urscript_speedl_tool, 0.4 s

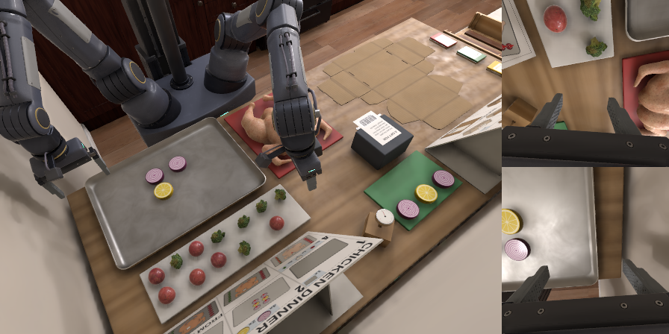R -478 622 411, 0 100 0, -83 0 -56, 110. L 94 632 416, 18 98 7, -32 -1 95, 67. Base. Camera 742, -6 82 57, 100 7 0

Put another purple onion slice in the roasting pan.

speedl(in_tool([0.000, 0.000, 0.000, 0.00, 0.00, 0.00]), a=5) # right
rq_move(0) # right
speedl(in_tool([-0.211, -0.115, 0.012, 0.29, -0.34, 1.00]), a=5) # left
rq_move(100) # left
set_base([0.000, 0.000, 0.000])
